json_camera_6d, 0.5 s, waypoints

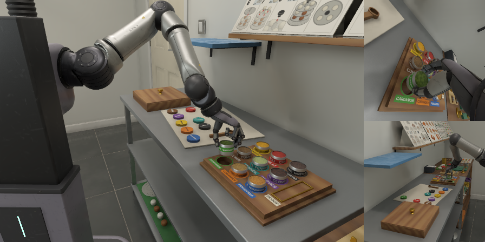R 138 70 714, 0 96 29, 100 -1 4, 40, tips 12 13 105, 20 65 106, 6 66 105, -9 36 47. Base. Camera 416, 0 -92 -38
{"arm": {"position": [0.138, 0.070, 0.714], "rotation": [-0.038, -0.288, 0.957, 0.999, -0.009, 0.037], "gripper": 0.040, "thumb": [0.012, 0.013, 0.105], "index": [0.020, 0.065, 0.106], "middle": [0.006, 0.066, 0.105], "ring": [-0.009, 0.036, 0.047]}, "base": [0.000, 0.000, 0.000]}

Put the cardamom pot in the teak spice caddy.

{"arm": {"position": [0.135, 0.086, 0.709], "rotation": [-0.021, -0.267, 0.963, 1.000, -0.009, 0.020], "gripper": 0.025, "thumb": [0.014, 0.025, 0.103], "index": [0.020, 0.059, 0.104], "middle": [0.005, 0.060, 0.103], "ring": [-0.009, 0.036, 0.048]}, "base": [0.000, 0.000, 0.000]}
